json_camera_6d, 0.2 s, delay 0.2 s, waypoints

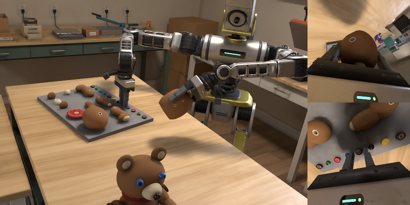R -139 -1 1450, -8 91 41, -52 -38 76, 29. L 84 2 1189, -82 56 8, -32 -33 -89, 98. Base. Camera 625, 8 -91 -40
{"right": {"position": [-0.139, -0.001, 1.450], "rotation": [-0.849, 0.151, -0.507, -0.522, -0.385, 0.761], "gripper": 0.029}, "left": {"position": [0.084, 0.002, 1.189], "rotation": [0.474, 0.756, -0.452, -0.316, -0.334, -0.888], "gripper": 0.098}, "base": [0.000, 0.000, 0.000]}

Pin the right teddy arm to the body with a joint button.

{"right": {"position": [-0.139, 0.000, 1.451], "rotation": [-0.850, 0.144, -0.507, -0.520, -0.386, 0.762], "gripper": 0.000}, "left": {"position": [0.083, 0.001, 1.189], "rotation": [0.474, 0.751, -0.460, -0.325, -0.336, -0.884], "gripper": 0.088}, "base": [0.000, 0.000, 0.000]}
